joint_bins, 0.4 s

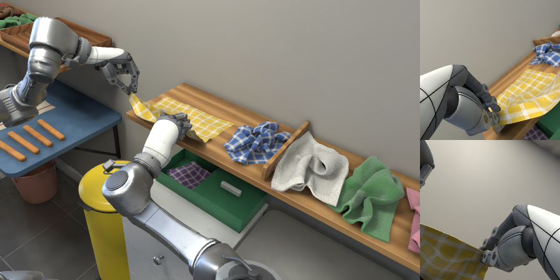R joints 67 57 -86 127 -39 -79 114, 638 -87 1169, 90 24 -36, 37 1 93, 0, tips 17 44 135, 26 54 136, 7 52 136, -12 47 60. L joints 57 37 -25 130 38 -102 54, 631 115 1192, 29 -16 -94, -92 20 -32, 0, tips 18 -44 133, 26 -56 135, 7 -54 134, -11 -46 61. Torso joints 724. Base. Camera 162 -572 1637, 62 51 -60, 67 -74 7

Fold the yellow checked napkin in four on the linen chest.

141 144 142 149 180 150 127 1 128 128 128 128 128 128 128 128 128 128 128 128 124 133 150 135 155 135 125 0 128 128 128 128 128 128 128 128 128 128 128 128 128 128 128 128
